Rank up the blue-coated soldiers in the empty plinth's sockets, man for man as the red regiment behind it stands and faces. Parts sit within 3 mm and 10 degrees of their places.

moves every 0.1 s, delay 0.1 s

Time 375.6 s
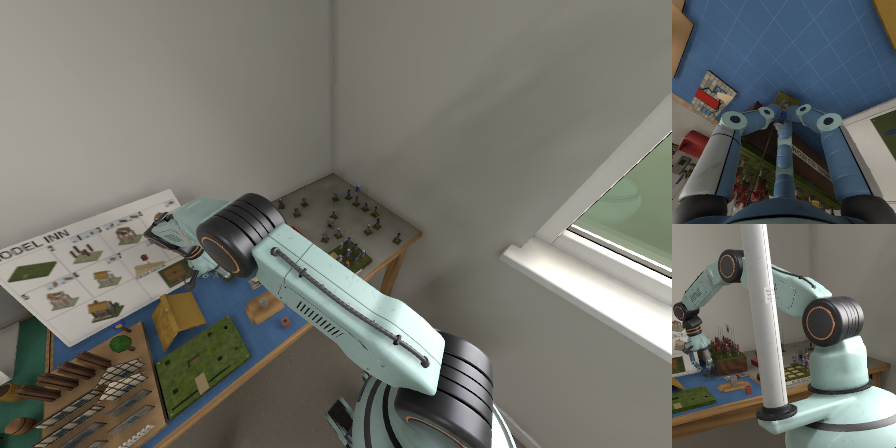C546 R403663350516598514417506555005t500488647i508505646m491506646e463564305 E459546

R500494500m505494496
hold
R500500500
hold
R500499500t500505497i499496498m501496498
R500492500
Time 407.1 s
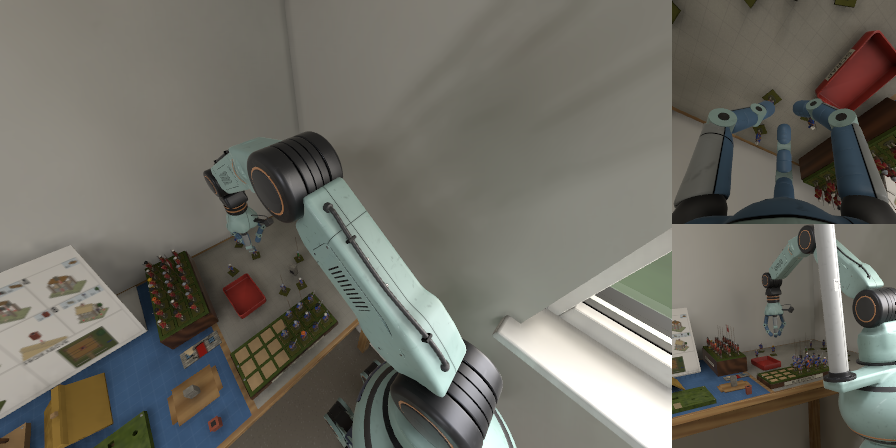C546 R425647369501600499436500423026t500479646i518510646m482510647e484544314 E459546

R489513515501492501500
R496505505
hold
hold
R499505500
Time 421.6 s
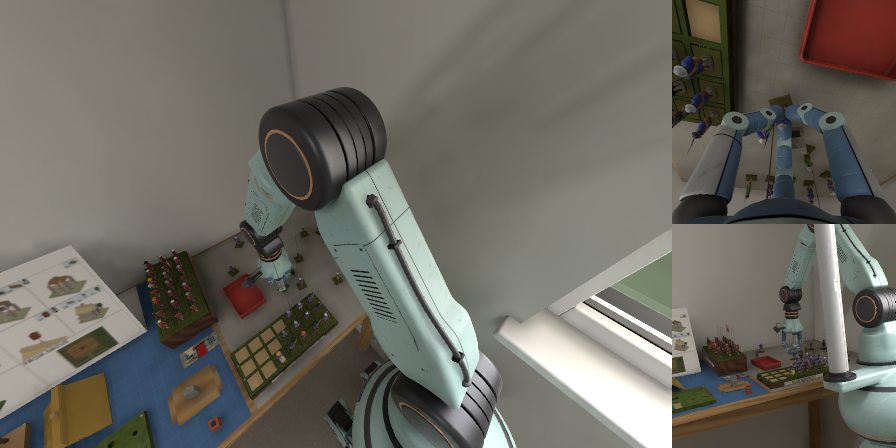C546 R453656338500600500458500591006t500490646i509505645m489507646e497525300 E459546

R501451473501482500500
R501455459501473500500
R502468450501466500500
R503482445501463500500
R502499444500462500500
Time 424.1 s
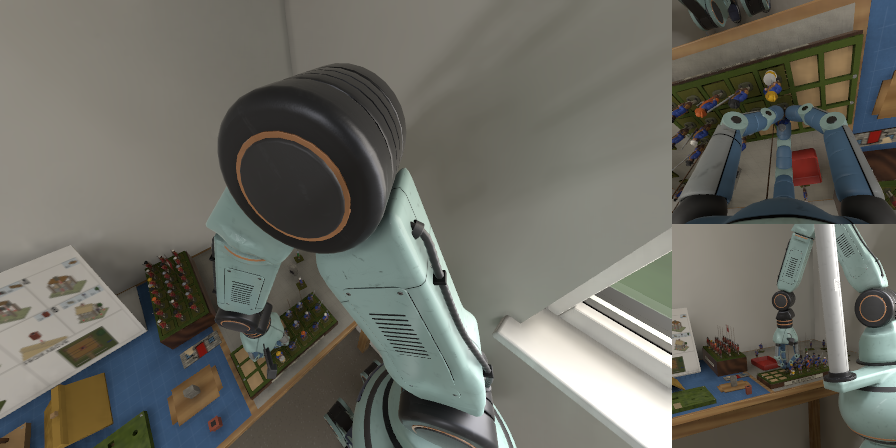C546 R455659293497600503400497505006t500490646i509506645m489506646e496519283 E459546

R500503500
R500502500
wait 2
Rt500502499i498500500m505497498
Rt500501500i499500500m501500500
Rt500498500i502501500m498501500
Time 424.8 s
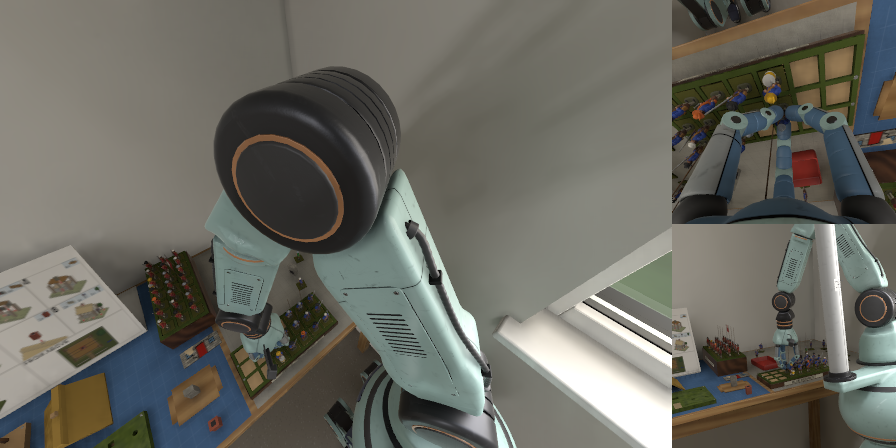C546 R454660293497600503400497505007t500490646i509506645m489507646e495520283 E459546

Rt500496500i504502500m496502500
Rt500490500i508505500m493503500
Rt500489500i507504501m493503500
Rt500493500m496502500
Rt500498501
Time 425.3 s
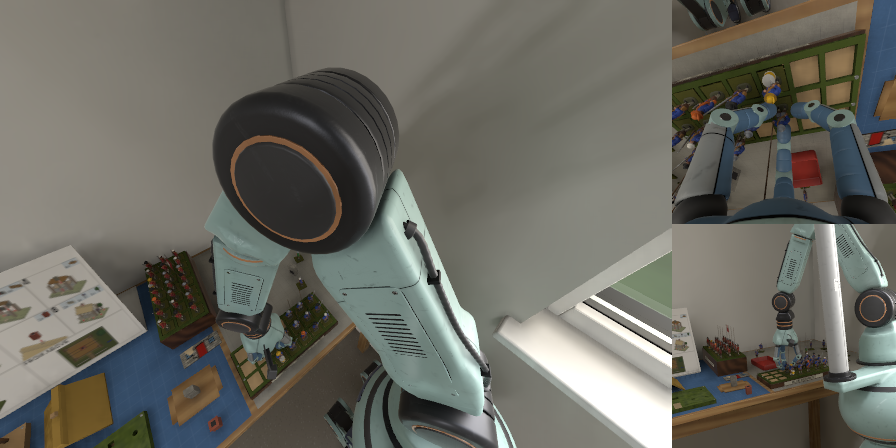C546 R454660293497600503400497505025t500479646i517510646m482510646e495520283 E459546

R500496500
R500488500
R500475500
R500460500i501500501
R500450499
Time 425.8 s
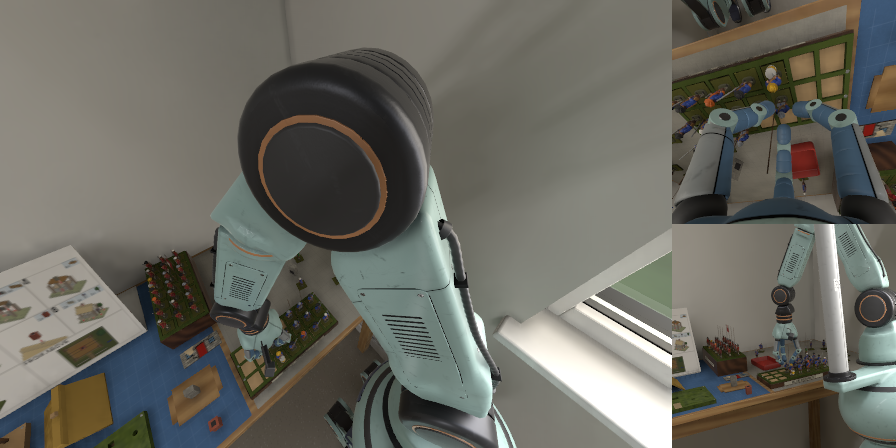C546 R455652293497600504400497505025t500479647i517510646m482510646e500517281 E459546

R500448499
R499457501
R497470504500499500500
R492484513501495499500
R485494527501489498500
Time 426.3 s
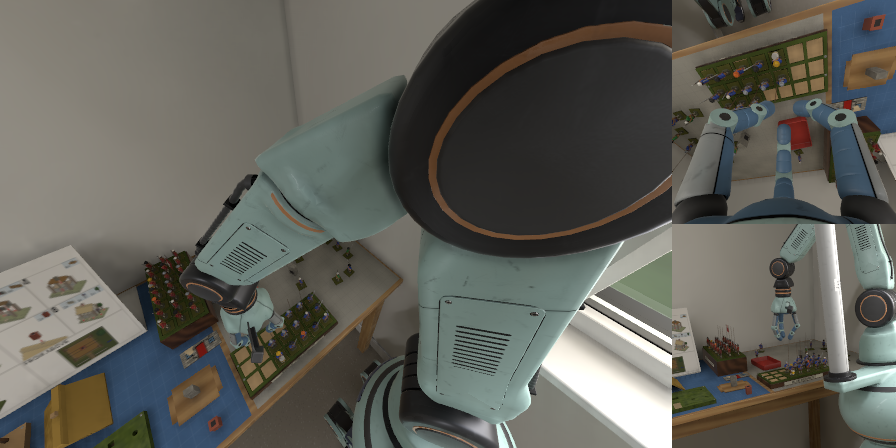C546 R454629295497600504400497503026t500479647i518510647m482510646e518510275 E459546

R478500539502484498500
R471501549503481499500
R469500554503479499500
R468500557503478499500
R469501556504478499500
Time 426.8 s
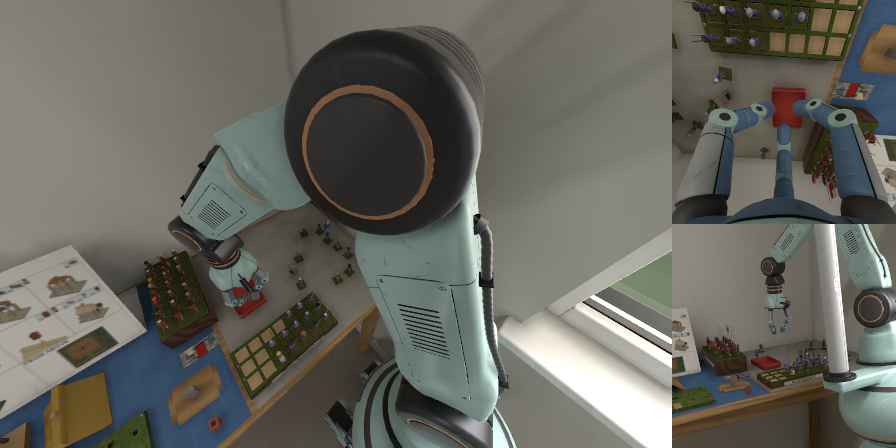C546 R440629319498600507404500470026t500479647i518510647m482510646e506515283 E459546

R469501556504477500500
R468500556504477500500
R468500556505478500500
R468504557505478501500
R468510557504477501500
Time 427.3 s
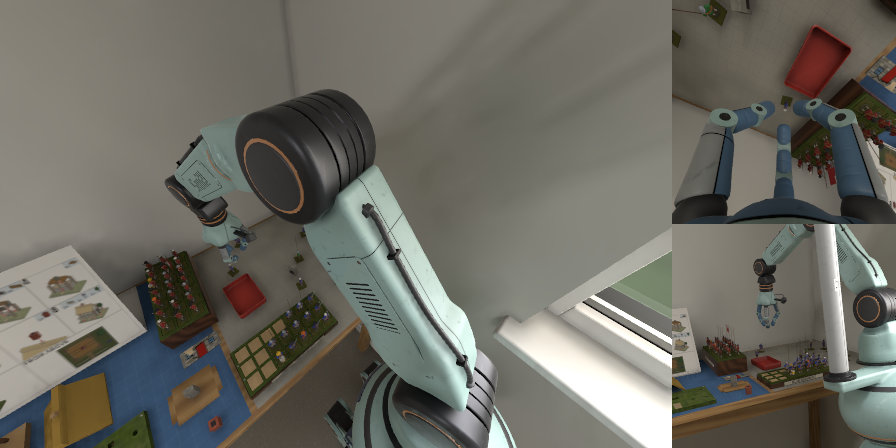C546 R422629350496599512425505434026t500479647i518510647m482510646e491527297 E459546

R468519556504478502500
R468531556504478502500
R471538553504479502500
R474540547504481502500
R480533534503486503500
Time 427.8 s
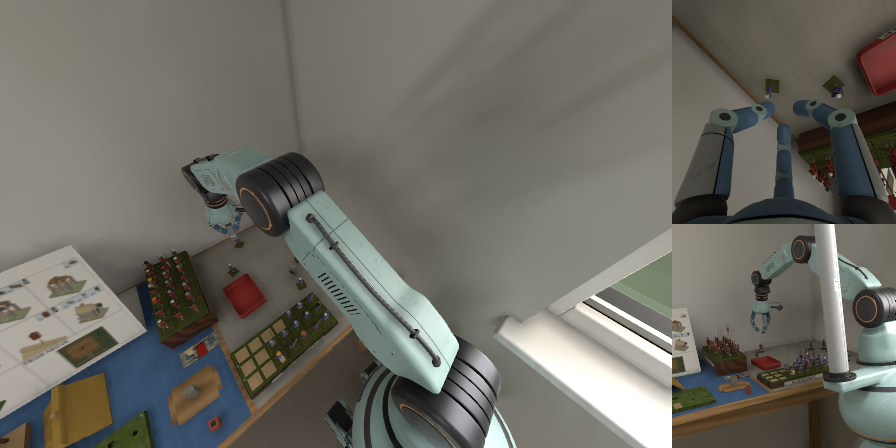C546 R406643379489598514458508410026t500479647i518510647m482510646e477553315 E459546

R488523520502492502500
R494512509
R497505503501499501500
R499501501
hold
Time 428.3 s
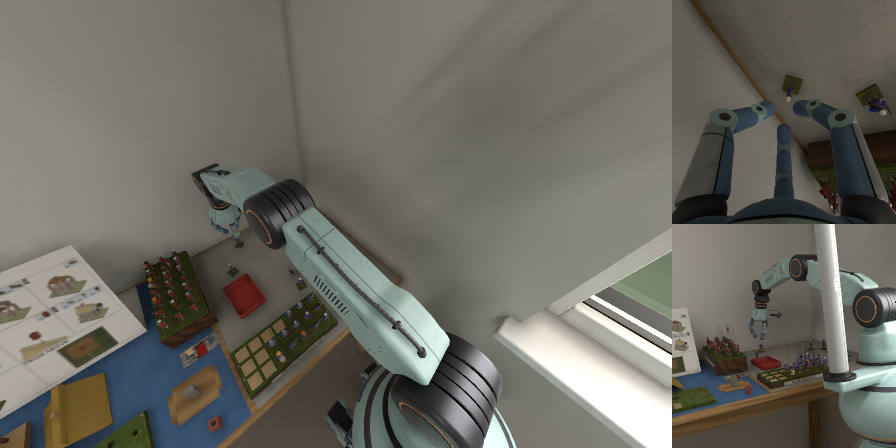C546 R401651387486598515468509406026t500479647i518510647m482510646e473569322 E459546

hold
R500506499t500496500i503502500m497502501
R500513498
R500522498m497502500
R500529499
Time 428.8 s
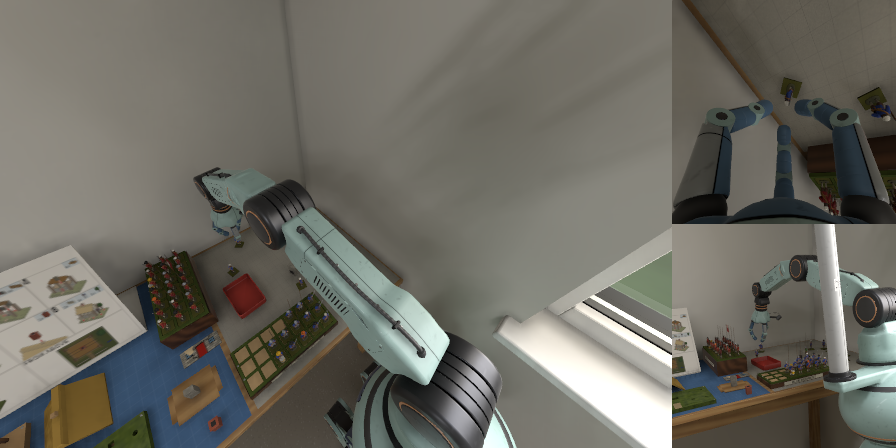C546 R401655387485598515468509406031t500476647i520512647m480512647e472570322 E459546

R500525500
R500516501
R500507500
hold
hold
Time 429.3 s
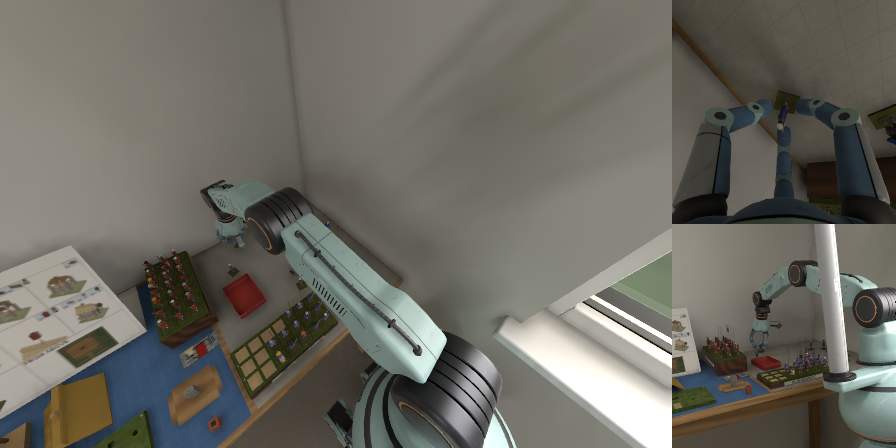C546 R401665387485598515468509406033t500475647i521512647m479512646e471575323 E459546

hold
R499501500t500506500i495497500m504498500
hold
Rt500506500i495497500m504498500
Rt500506499i494497499m504497500
Rt500506500i495497500m504498500
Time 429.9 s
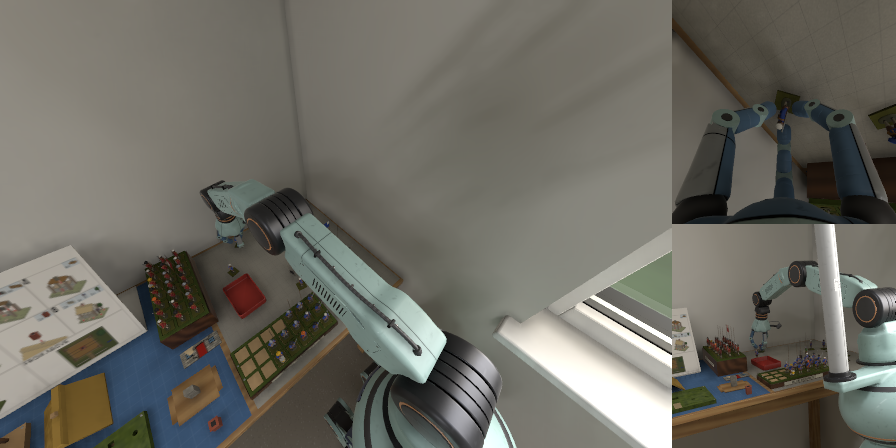C546 R401665387485598515468509406023t500482647i517509647m482510646e471575323 E459546

Rt500505500i495497500m504498500
Rt500505500i495497500m504498500
Rt500505500i495497500m504497500
Rt500501500i495497500m504497500
Rt500501500i498499499m501499500
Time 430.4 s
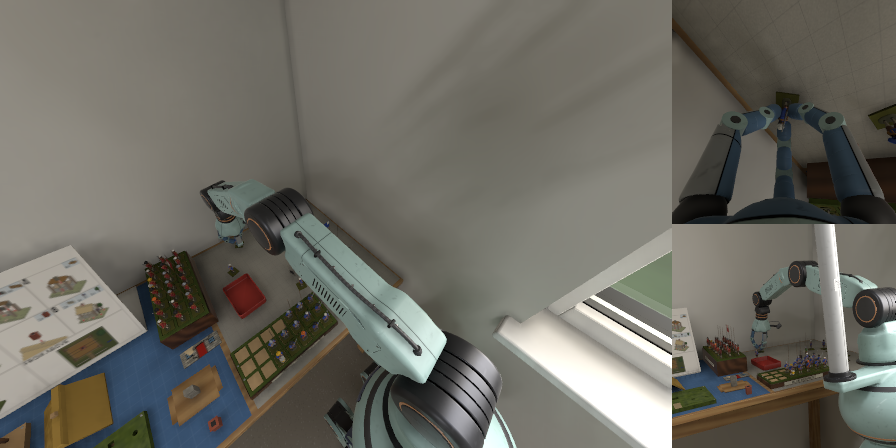C546 R401665387485598515468509406010t500488647i511506648m487508647e471575323 E459546

Rt500505497i494496496m505497497
Rt500509496i491494494m508496495
hold
hold
R499498500t500507497m505496497
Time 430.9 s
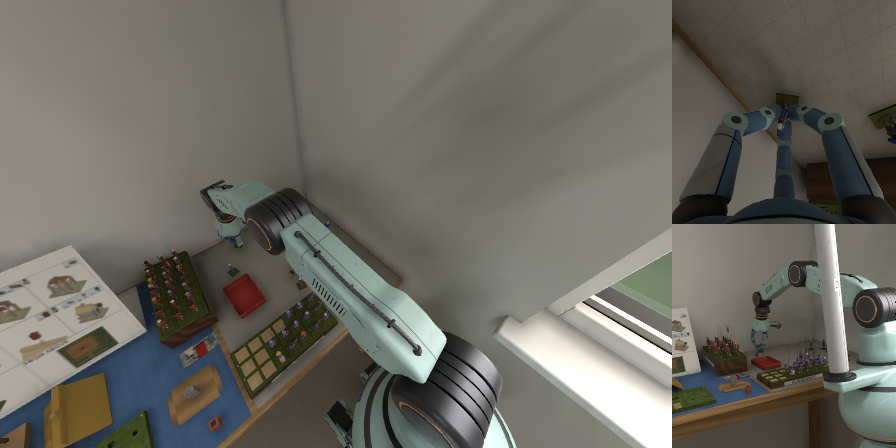C546 R401665387485598515468509406007t500489647i509506647m489507646e471575323 E459546

R499495500i492493495
R500492500
R501491500
R500494500
hold
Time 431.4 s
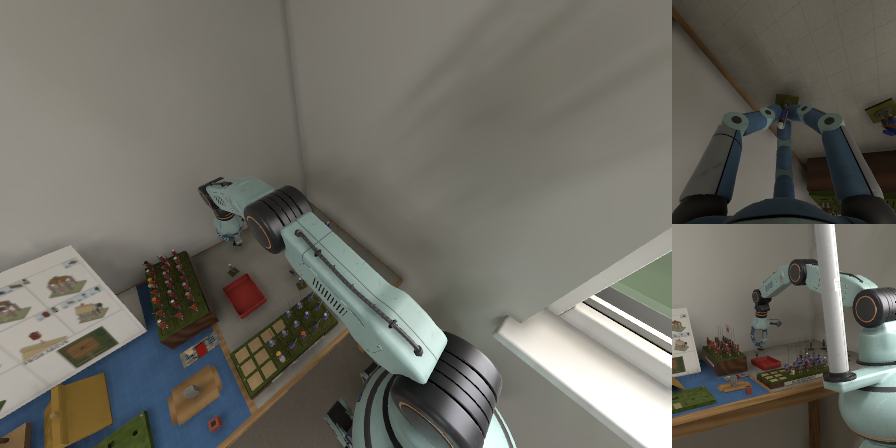C546 R401662387485598515468509406007t500489647i509506647m489506646e471573322 E459546

R500500500
Rt500507496i493492495
R500498500
R500492500
R500483500
R501469497
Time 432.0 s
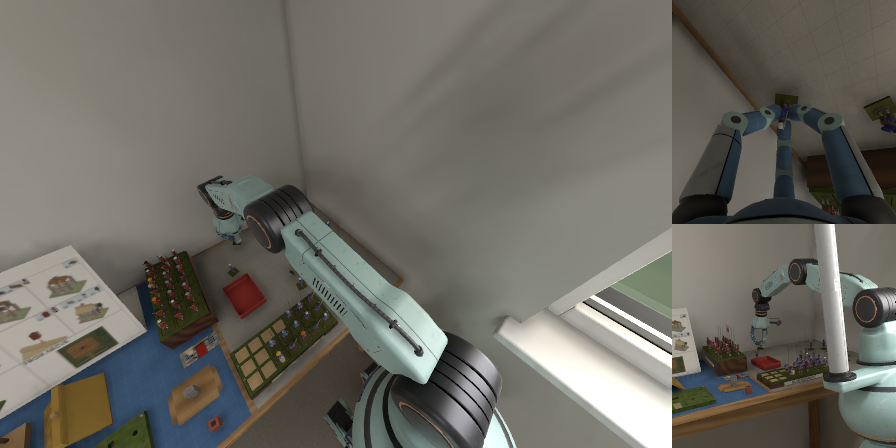C546 R401660387485598515468509406007t500489647i509506647m489506646e472572322 E459546

R503457492501499500500
R507456479500497499500
R511463465500494498500
R515477453500492497500i494491495m504497498
R518490445500490497500
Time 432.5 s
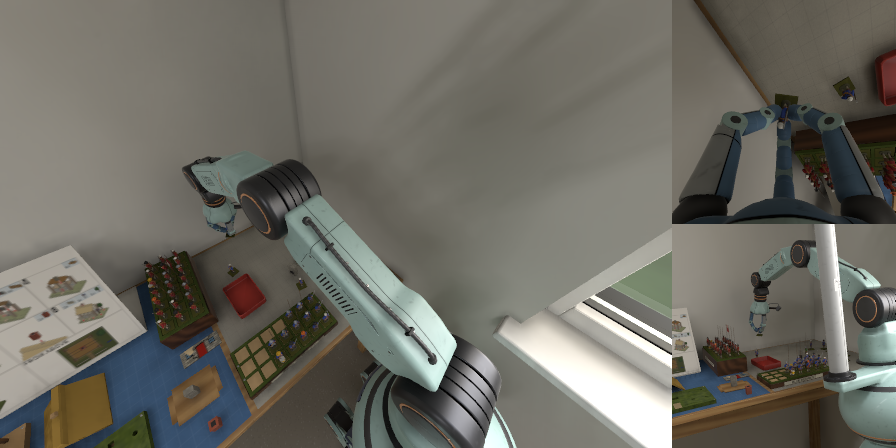C546 R404640378485598515473511404007t500489646i509506647m489506646e476553315 E459546

R519497442500490497500
R520500441500490497500
R520501442500490497500
R520500441500489497500
R519500441500489497500
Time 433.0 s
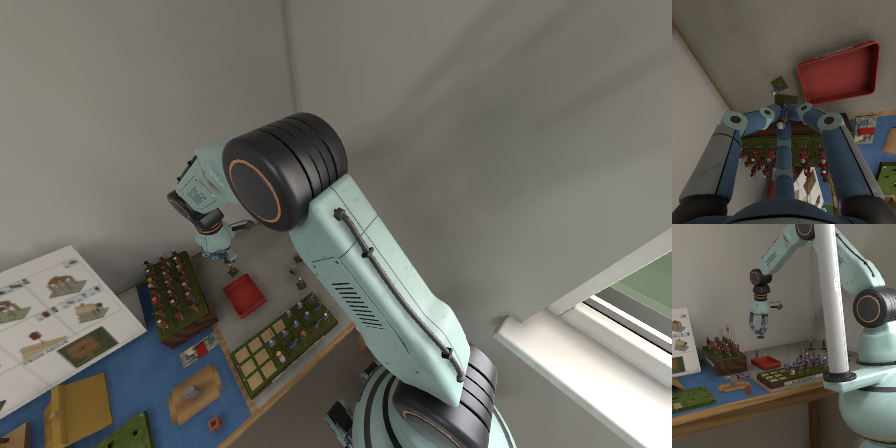C546 R414638347487598514491513401007t500489647i509505647m489506646e486532299 E459546

R519500442500490497500
R519500442500490497500
R519501441500490497500
R519503441500490497500
R519506444500490497500
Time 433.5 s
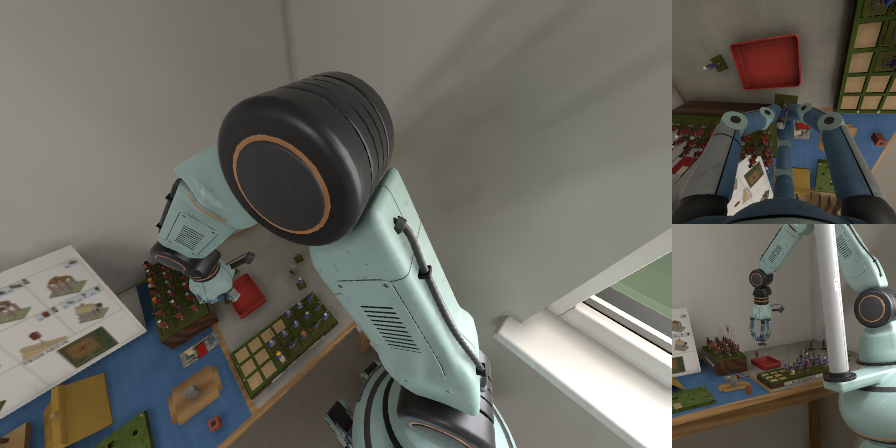C546 R425638314489599513512515402007t500489647i509505647m489506646e495520285 E459546

R516516451500491498500
R513525460500493498500
R508531475500496499500
R504532488500498499500m503498499
R501525496
